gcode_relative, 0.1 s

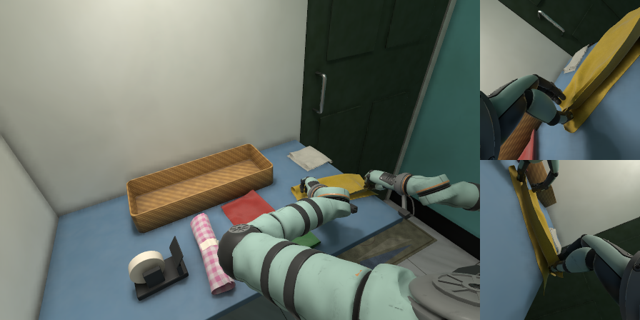R 511 -181 804, 52 -19 -83, 83 33 45, 0, tips 13 35 106, 18 41 105, 4 39 106. L 573 17 803, 44 -2 -90, -85 32 -42, 24, tips 12 -20 105, 18 -57 105, 4 -57 105. Base. Camera 88 427 1370, 77 -31 -56, -42 -91 -8

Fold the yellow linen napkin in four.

T2 G91 G1 X0.0 Y0.0 Z0.0 A0.0 B0.0 C0.0 S22.9
